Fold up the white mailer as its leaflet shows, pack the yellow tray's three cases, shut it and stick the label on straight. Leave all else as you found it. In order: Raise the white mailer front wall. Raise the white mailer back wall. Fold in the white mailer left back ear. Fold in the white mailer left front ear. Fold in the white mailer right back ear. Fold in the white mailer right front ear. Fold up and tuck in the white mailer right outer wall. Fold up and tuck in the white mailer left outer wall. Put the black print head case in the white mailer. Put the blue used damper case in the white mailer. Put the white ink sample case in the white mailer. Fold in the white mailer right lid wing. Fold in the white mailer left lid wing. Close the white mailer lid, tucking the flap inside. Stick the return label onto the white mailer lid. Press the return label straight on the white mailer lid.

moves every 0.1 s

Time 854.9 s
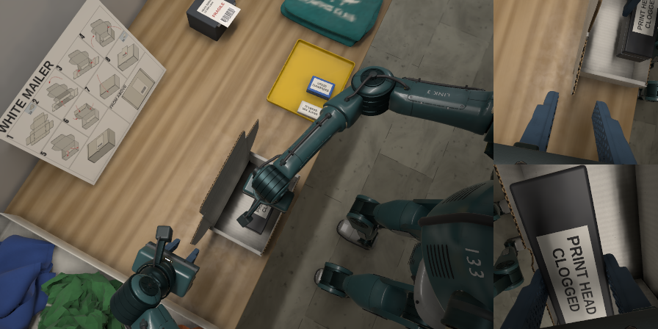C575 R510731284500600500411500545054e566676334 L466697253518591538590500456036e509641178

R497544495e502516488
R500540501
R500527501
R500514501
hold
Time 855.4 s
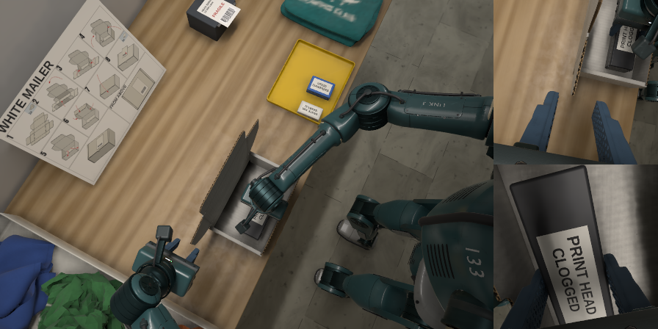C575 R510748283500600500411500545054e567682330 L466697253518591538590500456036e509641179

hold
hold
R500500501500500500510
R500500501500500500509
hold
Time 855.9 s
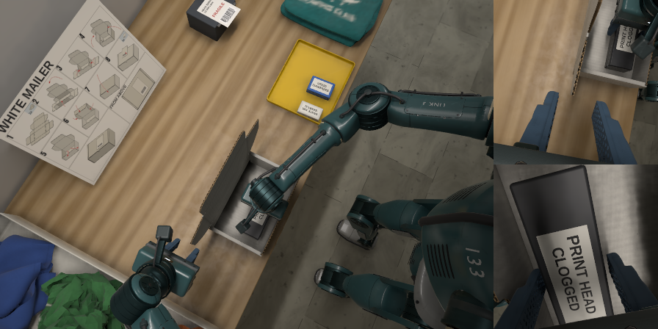C575 R510748283500600500411500545063e567682330 L466697253518591538590500456036e509641178

R500500500
R500496500
R500474500
R502453504
R510458518498499501500
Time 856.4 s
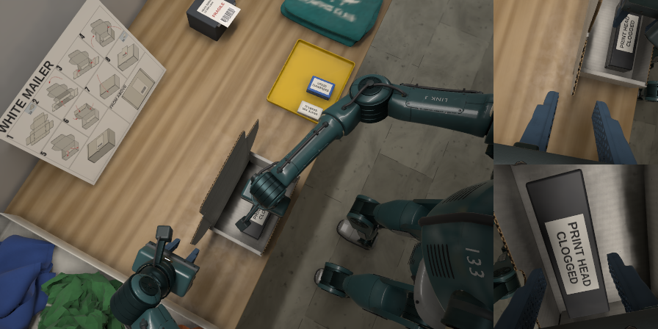C575 R510735284499600500411500545063e566679333 L466697253518591538590500456036e509641178

R519475535496499502500
R526490548495500502500e534498554
R529496553494500502500e542499554
R530499555494500502500e548500551
R531500556494499503500e553499546
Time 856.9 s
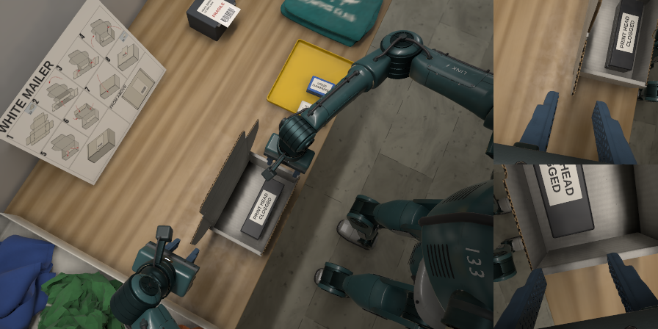C575 R524731310494599490410499544063e584677359 L466697253518591538590500456036e509641179

R530500555494499503500e554496540
R530500556494500502500
R528502556495500501500
R527503557496499501500
R527504557497499501500
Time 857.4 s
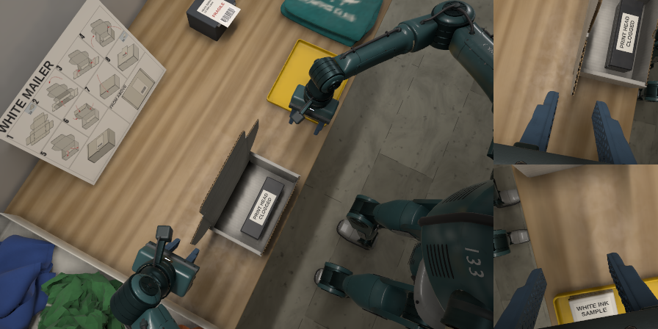C575 R539731340490598481410500543063e612674376 L466697253518591538590500456036e509641178

R526504557497499501500
R526506558
R526506560498499501500
R526506559
R523505554499499501500e520489503
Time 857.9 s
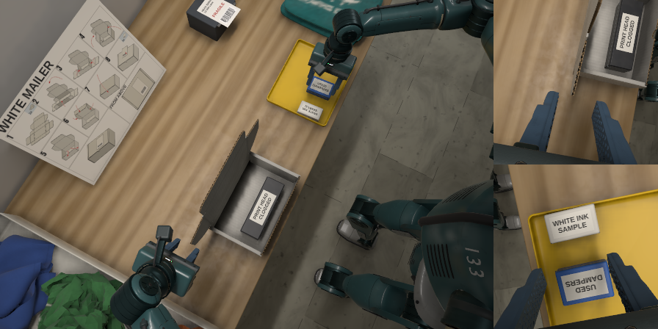C575 R552734371489597477409500542063e631669380 L466697253518591538590500456036e509641178

R515504534
R505501513500500500500
hold
hold
hold
R500500500
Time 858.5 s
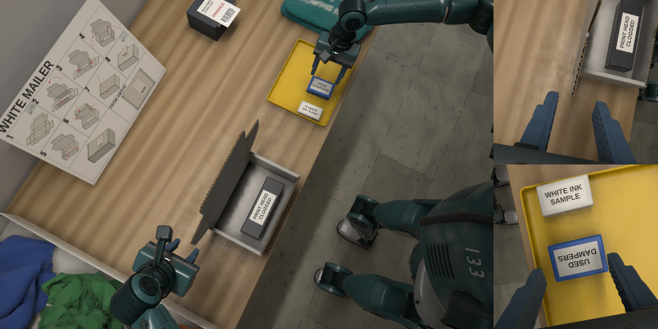C575 R555735377489597477409500541063e634667381 L466697253518591538590500456036e509641178

R500503500500500500532
R500508501
R500513501
R500514501
R500515500
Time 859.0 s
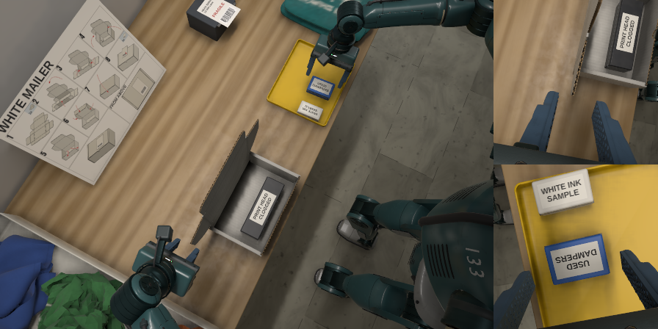C575 R555739377489597477409500542093e633669380 L466697253518591538590500456036e509641179

R500517501500499500500
R501521501
R500524500
R500521499
R500510500
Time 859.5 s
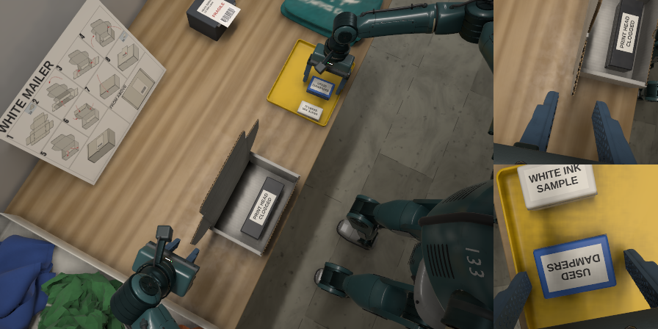C575 R555750378489597476409500541095e631673379 L466697253518591538590500456036e509641178

hold
hold
R500500500500500500460
R500500500500500500460
R500500500500500500460
R500500500500500500460
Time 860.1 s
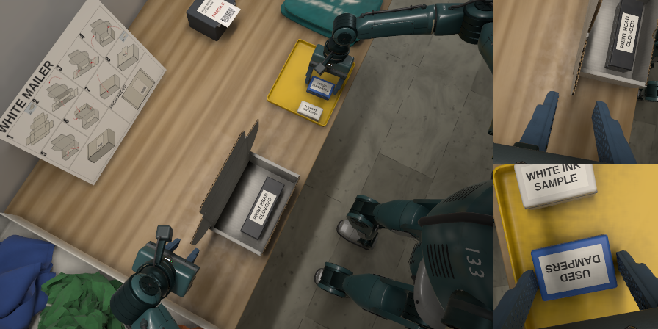C575 R555750378489597476409500541077e631673379 L466697253518591538590500456036e509641179

R500500500500500500460
R500500500500500500490
R500500500500500500490
R500500500500500500490
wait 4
R499476499500502500500
R498456495500506500500
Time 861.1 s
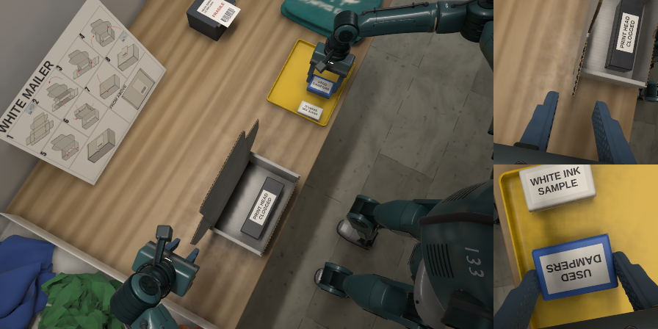C575 R554744377488597477410499543074e631672379 L466697253518591538590500456036e509641178

R493457485500517500500
R489476474500527500500
R485487468500534500500
R484491466500537500500e495500500
R484493465500539500500e491501500
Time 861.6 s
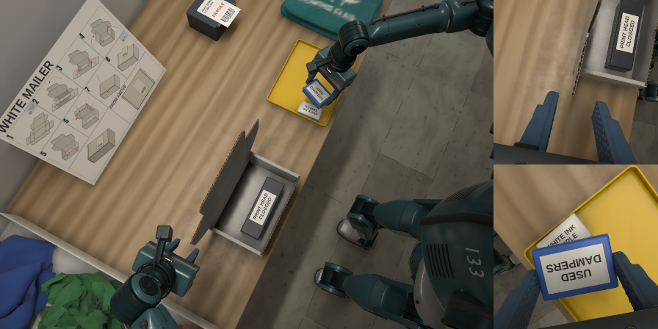C575 R548734363478597486444499583074e634668380 L466697253518591538590500456036e509641179

R484493465500539500500
R485493465499539500500
R485493465499538500500
R485493465500539500500
R485493464500538500500
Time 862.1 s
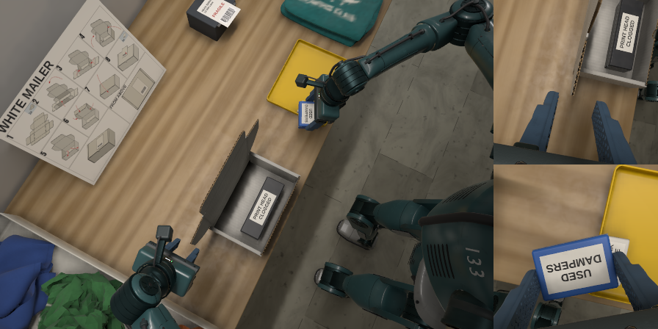C575 R540730344475597503511499599074e622674378 L466697253518591538590500456036e509641179

R483494463500533501500
R481495459500527501500
R477497454500518500500
R473498449500509500500e448512470
R469500445e448508466
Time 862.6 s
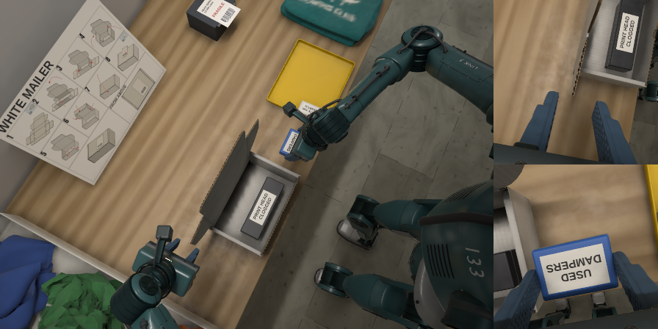C575 R529728320477597512544499590074e598683366 L466697253518591538590500456036e509641179

R468500444
R468500444
R469500444
R468500443
R468500444e464495450
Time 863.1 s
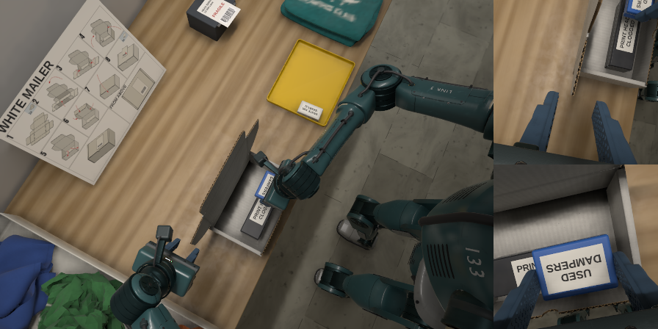C575 R512729291477597512544499590074e575685343 L466697253518591538590500456036e509641179

R467501448
R465504456
R460512480
R458522503
R469535512
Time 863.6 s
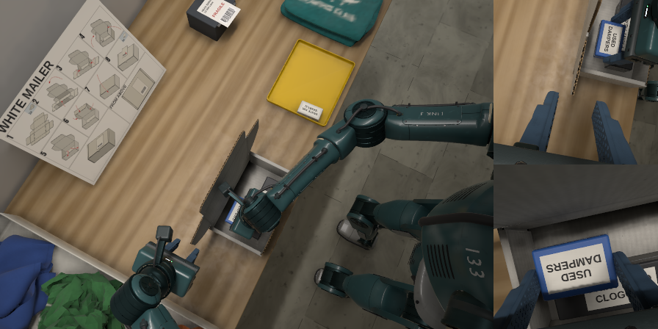C575 R493736278478597512544499590074e563682320 L466697253518591538590500456036e509641178

R485543507
R496540503500500501500
R499528502
R500516502
hold
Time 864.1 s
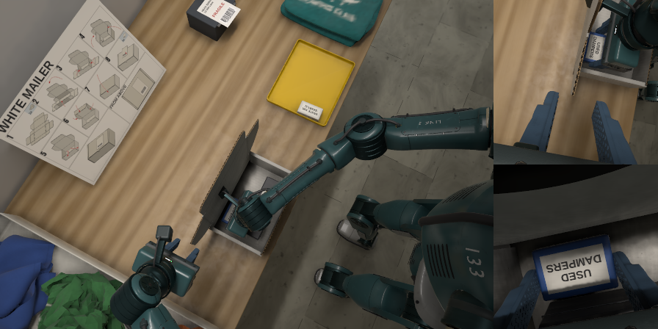C575 R491751279477597512544500590074e565686314 L466697253518591538590500456036e509641179

hold
hold
R500500501500501500510
R500500501500501500509
hold
hold
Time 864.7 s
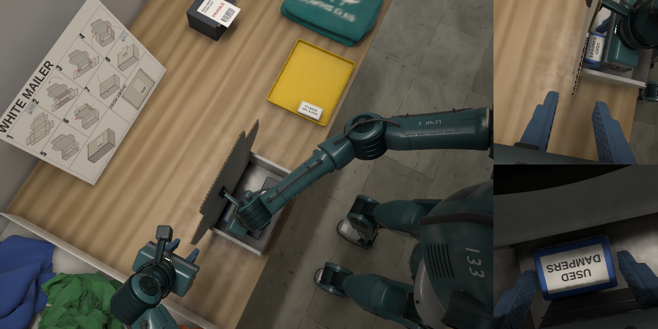C575 R491751280477597512545500589083e565687314 L466697253518591538590500456036e509641179

R501487500e497493507
R504465499
R515454498500499500500
R533462496500498499500
R542476507500494499500
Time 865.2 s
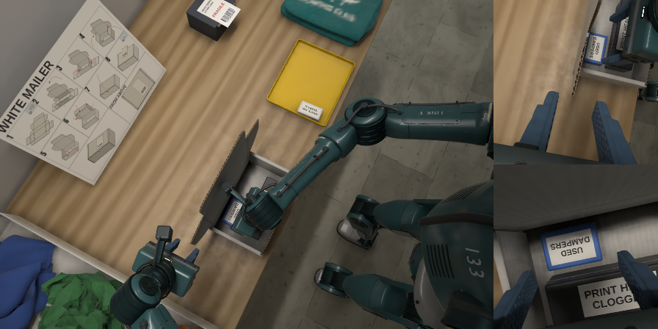C575 R497735278476596512544500590083e565683323 L466697253518591538590500456036e509641178

R540488525500487498500
R536495543500482498500e527500557
R533498550500479498500e533496558
R532499553500478498500e538494556
R532500553500478497500e542492551
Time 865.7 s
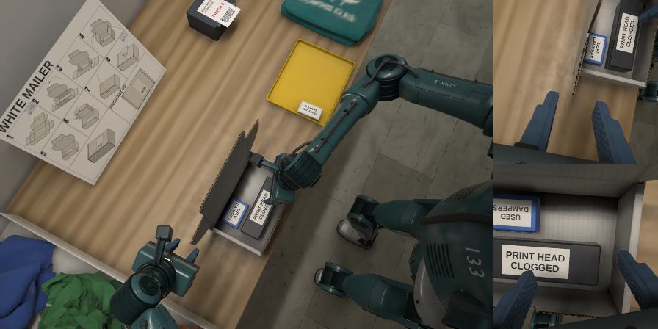C575 R516731299476597504514499599083e580683351 L466697253518591538590500456036e509641179

R532500553500478497500e545489547
R531500553500478498500
R531500553500477498500
R529500550499476498500
R527502549499473499500
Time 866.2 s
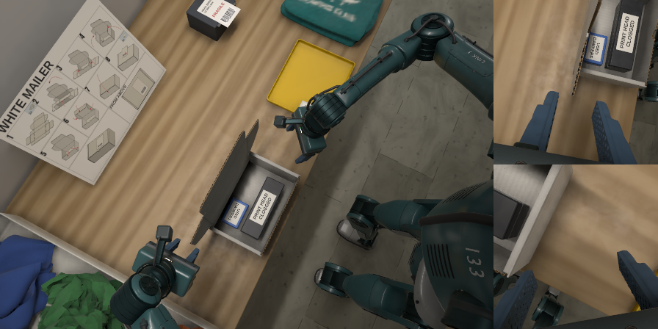C575 R532731326479598494472500596083e605677372 L466697253518591538590500456036e509641178

R523504546499470500500
R520505543499467501500
R518506542499464501500
R517507540499463502500
R517507540498462502500
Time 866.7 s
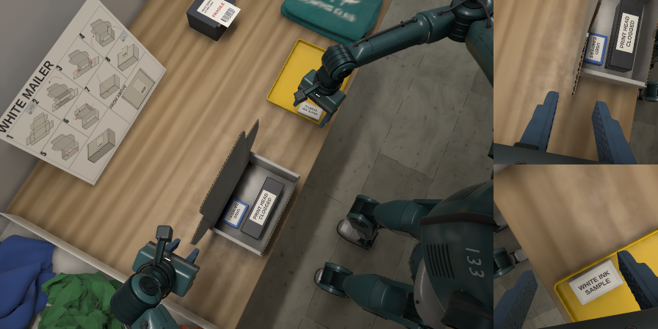C575 R542733349485597481423500564083e622671379 L466697253518591538590500456036e509641178

R514505532499470502500
R506502515500485501500
R502501504
hold
R500500500
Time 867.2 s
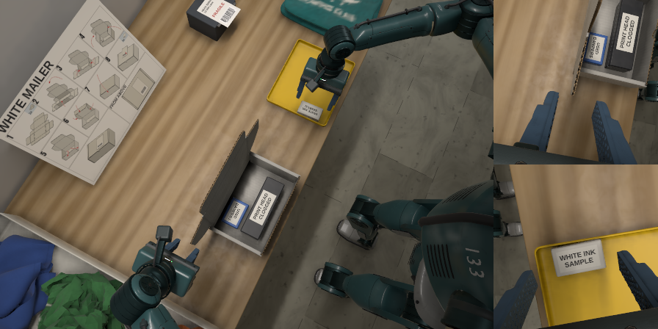C575 R546735357489597477409499540083e625670380 L466697253518591538590500456036e509641178

R499510500500501500507
R498528501500502500500e495508497
R499540501e493511496
R500539501
R500527500
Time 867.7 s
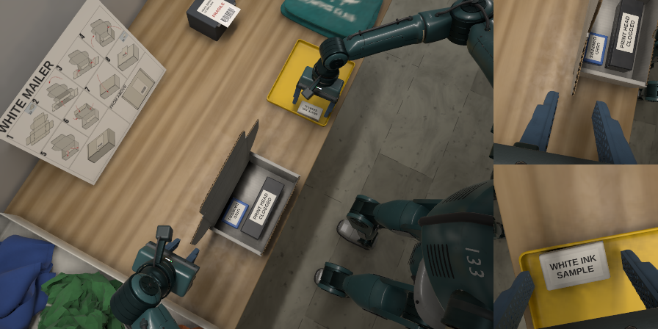C575 R545748358489597477409500542090e623674378 L466697253518591538590500456036e509641178

R500512500
hold
hold
hold
R500499500500500500460
R500499500500500500460
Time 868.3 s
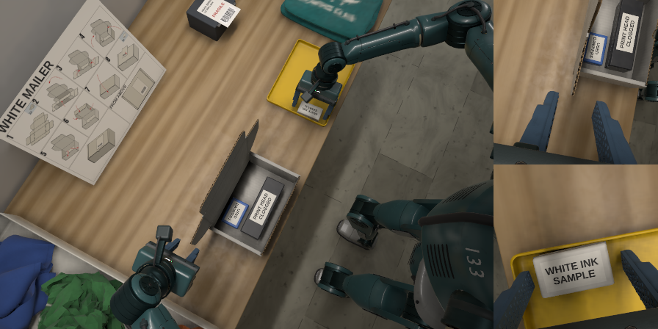C575 R546751358489597477409499542086e622675378 L466697253518591538590500456036e509641179

R500500500500500500460
R500500500500500500460
R500500500500500500460
R500500500500500500490
R500500500500500500490
R500500500500500500490
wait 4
R499477499500502500500
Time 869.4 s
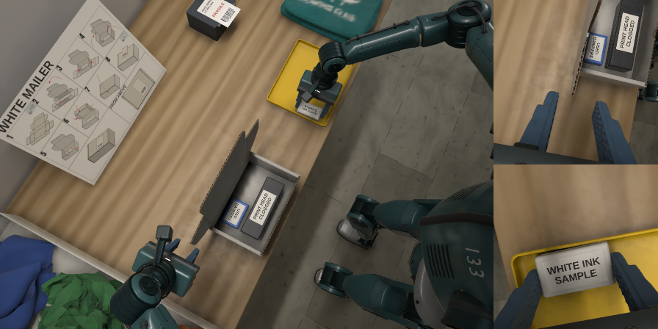C575 R546751358489597477409499542069e622675378 L466697253518591538590500456036e509641178

R498456497500506500500
R496458492500517500500
R494476485500528499500
R492488482500535500500
R492491481500538500500
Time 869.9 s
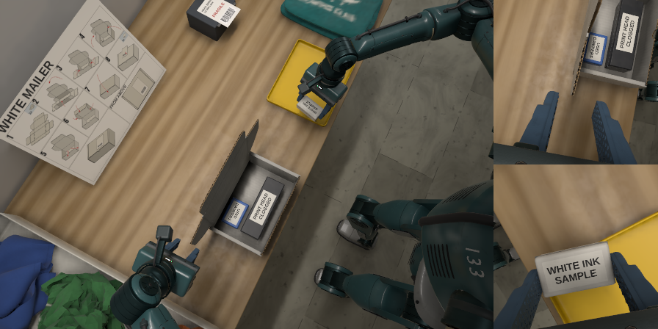C575 R543736353481597483430499572069e625671379 L466697253518591538590500456036e509641179

R493493481499539500500
R492493480499539500500
R492493481500539500500e486505497
R493493481500539500500e482506495
R493493481500539500500e478509493
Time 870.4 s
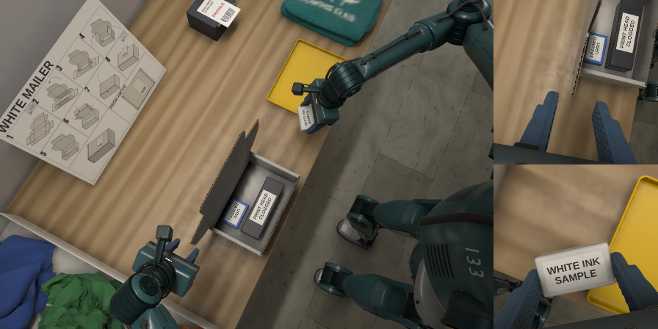C575 R539732343474597499493500600069e620673378 L466697253518591538590500456036e509641179

R493493479500538500500e474511490
R488494474500533500500
R483495467500525500500
R476498458500515500500
R471499451500507500500
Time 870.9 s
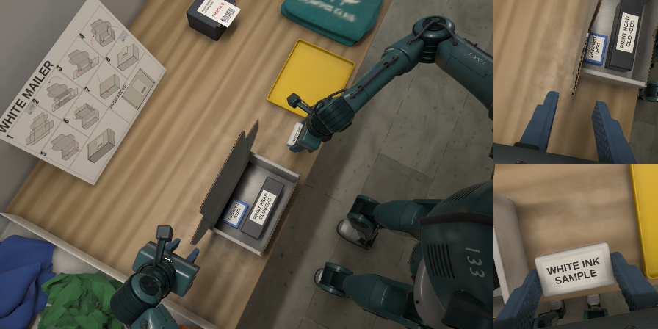C575 R532730327477597511543500590069e601680369 L466697253518591538590500456036e509641179

R468500446
R467500445e451505461
R466502447500500501500e456502459
R464504455e462500459
R459512477
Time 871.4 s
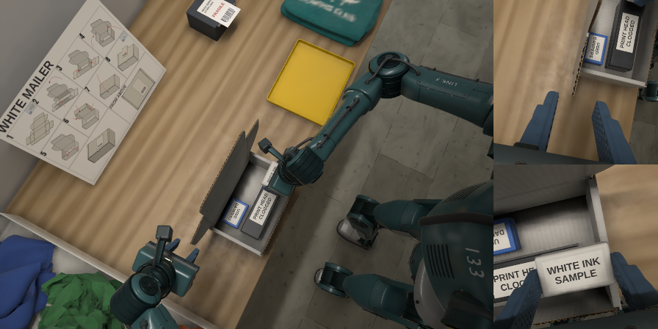C575 R514731300477597512545499589069e577683348 L466697253518591538590500456036e509641179

R456522501
R469535510
R485543507
R496540504
R499530502
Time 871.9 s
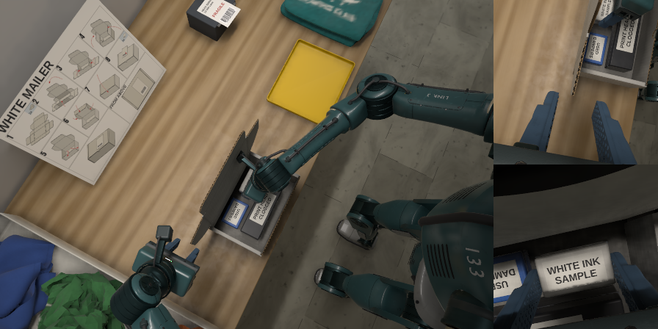C575 R501748300477597512545500589069e574688338 L466697253518591538590500456036e509641179

R500516502
hold
R501501501
hold
hold
